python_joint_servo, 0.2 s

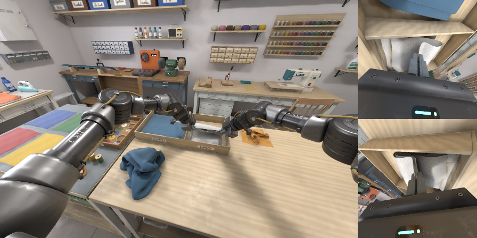R joints 95 18 -109 67 -41 5 48, 746 -106 960, 43 38 -82, -88 -1 -47, 3. L joints 96 13 -112 65 -39 4 53, 746 65 960, 44 -37 -82, 88 0 47, 3. Torso joints 736. Base. Camera 136 20 1449, 80 19 -57, 23 -97 0
right.servo_j([1.661, 0.322, -1.910, 1.165, -0.707, 0.085, 0.837])
right.gripper.move(0.003)
left.servo_j([1.674, 0.230, -1.951, 1.136, -0.684, 0.073, 0.922])
left.gripper.move(0.003)
torso.move(0.736)
base.move(0.000, 0.000, 0.000)

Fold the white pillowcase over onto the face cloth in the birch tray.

right.servo_j([1.660, 0.312, -1.930, 1.155, -0.723, 0.128, 0.861])
right.gripper.move(0.000)
left.servo_j([1.665, 0.220, -1.952, 1.116, -0.716, 0.115, 0.931])
left.gripper.move(0.000)
